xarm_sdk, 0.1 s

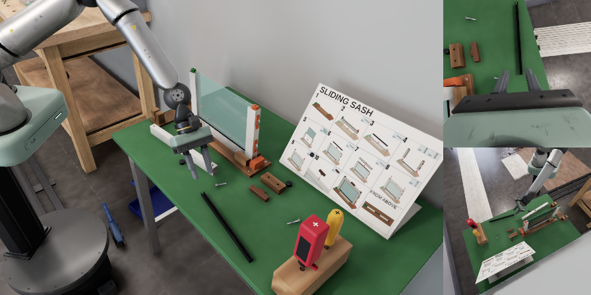R 657 -26 81, 39 -45 -80, -76 -65 1, 36. Base. Camera 834 -702 742, -14 76 -63, 98 18 0
arm.set_servo_cartesian([657.4, -25.9, 81.1, 179.6, -36.7, -48.9])
arm.set_gripper_position(279)
base.move(0.0, 0.0, 0.0)

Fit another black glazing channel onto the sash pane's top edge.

arm.set_servo_cartesian([659.1, -39.0, 60.5, 179.9, -37.4, -49.5])
base.move(-0.1, 0.0, 0.0)
